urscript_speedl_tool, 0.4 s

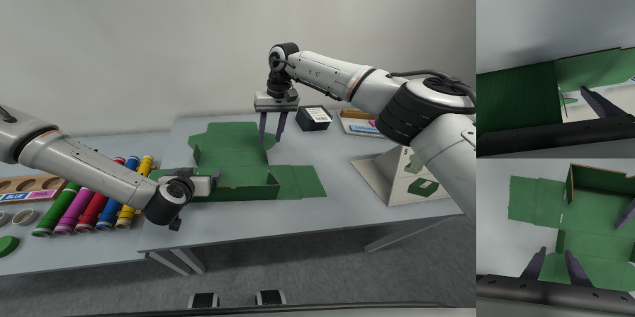R 117 381 457, 0 100 -5, -100 0 -4, 50. L -138 448 349, 1 62 79, -100 0 2, 128. Base. Camera 467, 0 73 68, 100 0 0

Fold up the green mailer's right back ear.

speedl(in_tool([-0.011, 0.001, 0.062, 0.01, 0.02, 0.00]), a=5) # right
rq_move(172) # right
speedl(in_tool([0.000, 0.000, 0.000, 0.00, 0.00, 0.00]), a=5) # left
rq_move(0) # left
set_base([0.000, 0.000, 0.000])
